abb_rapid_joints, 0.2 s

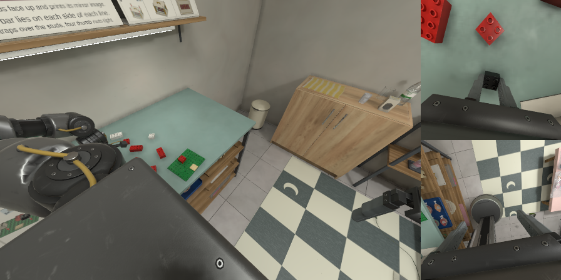R joints 127 31 -87 137 -79 37 -158, 350 -155 353, 0 0 -100, 0 -100 0, 110. L joints 82 120 -115 112 -59 -8 -132, 100 663 19, 0 0 -100, -51 -86 0, 31. Torso joints 741. Base. Head 40 47. Camera 111 75 638, 52 43 -74, 64 -77 1
T_ROB_R: MoveAbsJ [126.8,30.7,-86.9,137.4,-78.6,36.8,-158.3], vmax, fine, tool0;
T_ROB_R: g_MoveTo 110.0;
T_ROB_L: MoveAbsJ [82.5,119.8,-114.9,111.6,-59.0,-8.5,-131.5], vmax, fine, tool0;
T_ROB_L: g_MoveTo 30.7;
Set_torso [741.4];
Set_base [0.0,0.0,0.0];
Set_head [40.0,46.9];

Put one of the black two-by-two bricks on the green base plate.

T_ROB_L: MoveAbsJ [82.4,119.8,-115.0,111.7,-59.0,-8.5,-131.5], vmax, fine, tool0;
T_ROB_L: g_MoveTo 0.4;
